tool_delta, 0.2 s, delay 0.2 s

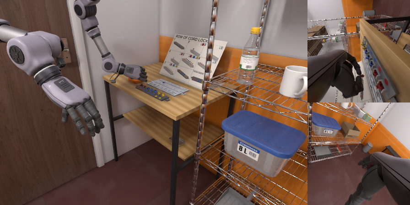R -208 303 473, 0 100 0, 94 0 -35, 96, tips 15 -12 123, 26 105 124, 5 106 125, -16 106 122, -40 102 103. L -53 410 1099, 66 51 55, -69 14 71, 0, tips 15 -37 109, 21 -53 110, 5 -44 68, -12 -41 60, -27 -39 54. Base. Camera 1273, 0 45 89, 100 1 0

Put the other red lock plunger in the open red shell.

R500500500t500500500i500500500r500500500 L513503509486498492500t501496498i500503498m500500501r500500500l500500500 B500500500
